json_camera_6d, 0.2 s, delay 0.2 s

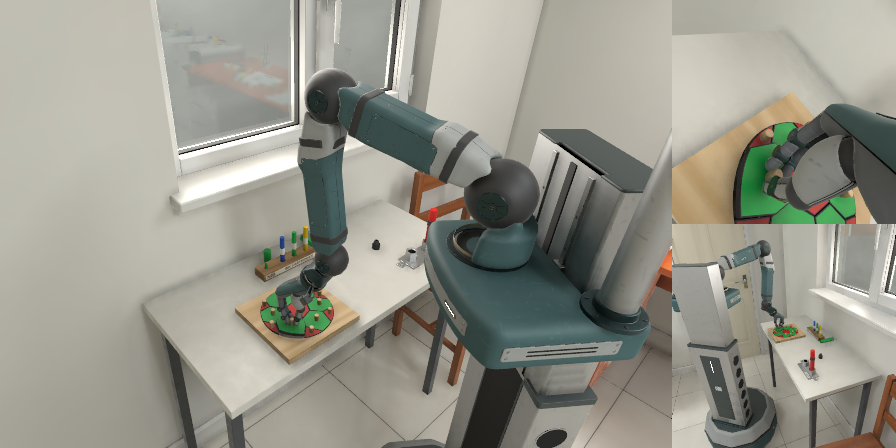R -110 238 1154, 1 89 45, -82 -26 51, 4, tips 15 35 124, 24 55 126, 7 54 126. Base. Camera 859, 4 -85 -52
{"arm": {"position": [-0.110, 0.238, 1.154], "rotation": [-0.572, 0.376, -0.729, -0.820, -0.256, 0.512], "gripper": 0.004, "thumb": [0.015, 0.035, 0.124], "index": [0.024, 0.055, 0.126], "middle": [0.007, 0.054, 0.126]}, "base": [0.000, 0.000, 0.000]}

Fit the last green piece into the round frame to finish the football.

{"arm": {"position": [-0.110, 0.245, 1.160], "rotation": [-0.579, 0.374, -0.724, -0.815, -0.258, 0.519], "gripper": 0.000, "thumb": [0.017, 0.040, 0.123], "index": [0.023, 0.052, 0.125], "middle": [0.007, 0.052, 0.125]}, "base": [0.000, 0.000, 0.000]}
